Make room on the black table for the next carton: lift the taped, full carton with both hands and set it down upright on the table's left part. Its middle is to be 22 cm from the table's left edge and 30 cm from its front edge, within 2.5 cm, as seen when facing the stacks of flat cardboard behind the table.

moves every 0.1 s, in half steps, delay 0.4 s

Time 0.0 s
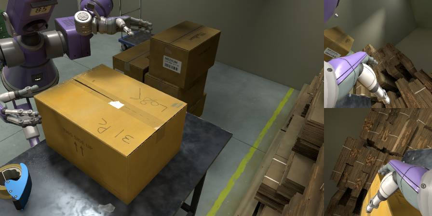C537 R413618406594490532534516407096t515488623i521606624m504606625r487607622e312677427 L486593495585511448447501415096t515512623i521394624m504394625r487393622e449570565

hold
Lt507496501i500497499m500499500
Lt537474501i501491496m500491499r500496499
Lt557443487i503475486m500478495r499487495
Lt548419466i505470479m500462483r497472485
Lt508414454i504473478m500466480r496470480
Lt485441465i503485485m501479484r496480485
L500500500m501492492r498491491
Lt488491496m500497497r499496495
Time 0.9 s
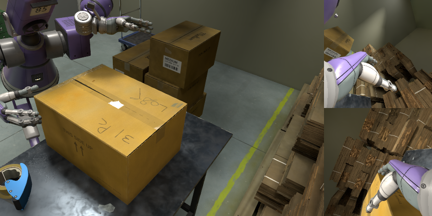C537 R413618406594490532534516407096t515488623i521606624m504606625r487607622e312677427 L486593495585511448447501415088t554486623i522384620m504383624r487388620e449570565

R500500500 Lt493496498
Rt507504501i500503499m500501500 Lm500499499
Rt537527501i501509496m500509499r500504499
Rt557557487i503525486m500522495r499513495 Lt499499500
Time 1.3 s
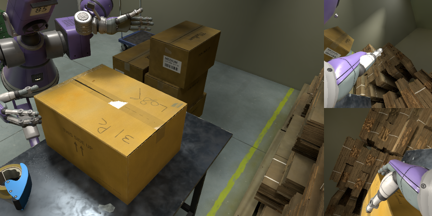C537 R413618406594490532534516407096t515488623i521606624m504606625r487607622e312677427 L486593495585511448447501415031t563401577i526360601m505348604r483358600e449570565

Rt548581466i505530479m500538483r497528485
Rt508585454i504527478m500534480r496530480
Rt485559465i503515485m501520484
Rt480530482m501509492r498510491
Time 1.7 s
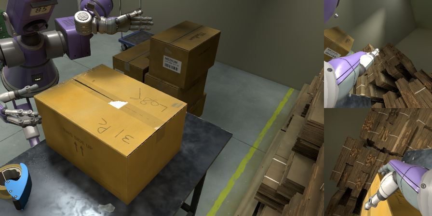C537 R413618406594490532534516407096t529495625i521609623m504609625r487608621e312677427 L486593495584511448447501415028t556397575i527360601m504347602r482355597e449570565

Rt489510494r499505495
Rt493504498
R501502501501500501500 L503504497499502501500
R503504500503498503500 L507508493498506504500
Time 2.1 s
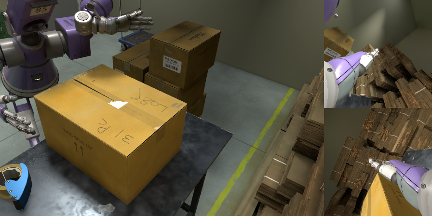C537 R413618406594490532534516407037t569593580i526639602m504650606r484640602e312677427 L486593495585511448447501415028t555396575i527360601m504346602r482355597e449570565

R508508500504494507500 L516520488498516510500
R513512502507492510500m500500499 L525530480498526515500
R517514504508492512500 L527538476498532518500
R517516504509492513500m500500499 L524540476496532520500
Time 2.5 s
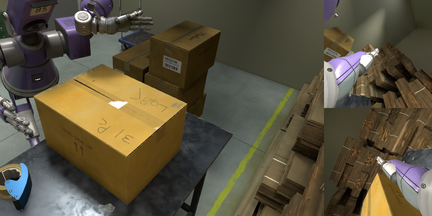C537 R413619406594490532533516407028t556604574i527640601m505653603r483645597e312677427 L486593495584511447447500415028t555396575i527360601m504346602r482355597e450571565

R515516502508490515500m500499500 L518540475496532520500
R514518504509490516500m500503496 L517540477496532520500
R515516505509490516500 L512540478496534520500
R515516505508490515500 L509540481495534521500
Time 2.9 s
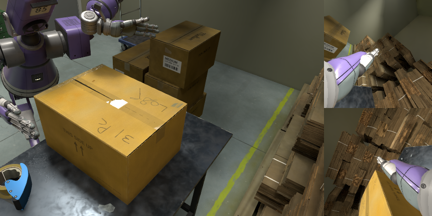C537 R416621407593494536537523410027t556604574i527640601m505651605r483645597e313675425 L490599491574517435435493425028t555396575i527360601m504346602r482355597e455578571

R514514504509490513500i500503496 L504538483496532520500
R514516504509490513500 L501540483498532521500
R514514504509492513500 L498540486498534521500i500497496
R515516505508492515500 L496540487496532520500
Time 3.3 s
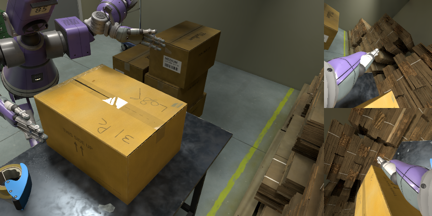C537 R419625408590501543540532414026t556604574i527640601m505649607r483645597e315671423 L492607485554524419421481442028t555396575i527360601m504346602r482355597e462591580

R514516504508490515500 L491538490495532521500
R513516502508490515500 L488538490496532520500
R514514504509490513500 L483538491496534520500
R513514505511490515500 L482540495496534520500
